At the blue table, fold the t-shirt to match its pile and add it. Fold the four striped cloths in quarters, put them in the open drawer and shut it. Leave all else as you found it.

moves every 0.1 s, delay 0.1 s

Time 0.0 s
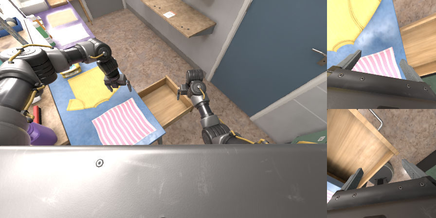C564 R540673357500600500600500500110e558627282 L434661365500600500600500501110e398567323 E500564

hold
E509497
E533488
E566476
E599464
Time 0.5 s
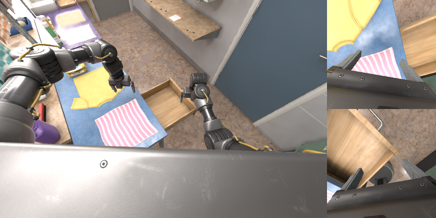C562 R549673354500600500600500493110e561628278 L443661369500600500600500493110e405568330 E504562

E622455
E631451
E623454
E601463
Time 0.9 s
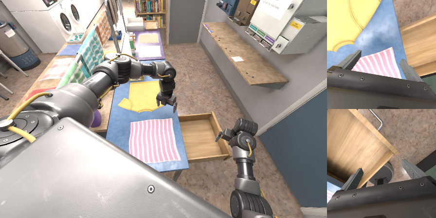C552 R601677311500600500584500445110e575631239 L516665377500600500584500446110e464571361 E533551

E567476
hold
hold
hold
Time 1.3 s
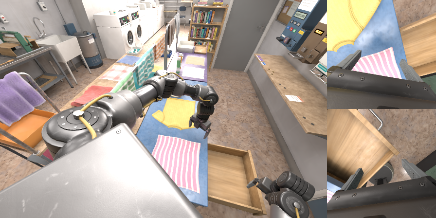C545 R620679277500600500565500424110e574633216 L557667364500600500565500424110e502573364 E550545

hold
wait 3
E492500
E474499
E448498
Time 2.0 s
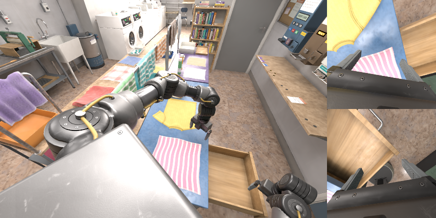C545 R620679278500600500565500424110e574633216 L556667365500600500565500424110e501573364 E549545

E419498
E392497
E368496
E349496
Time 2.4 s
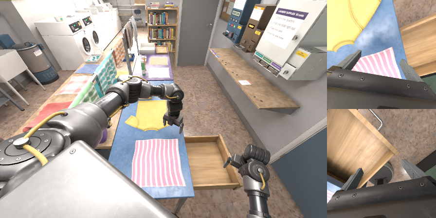C545 R595679316500600500587500451110e574634242 L506667375500600500587500452110e455573356 E529544

E336496
E329496
E330495
E336495
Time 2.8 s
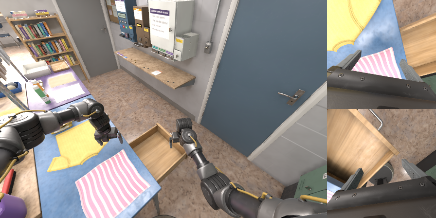C544 R516679356500600500598500520110e548634286 L410667343500600500598500520110e383574295 E489543

E348496
E367497
E391497
E418498
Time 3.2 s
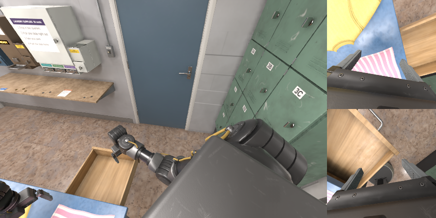C543 R436680339500600500566500575110e504634302 L359668264500600500566500575110e367574210 E451542

E449498
hold
hold
hold
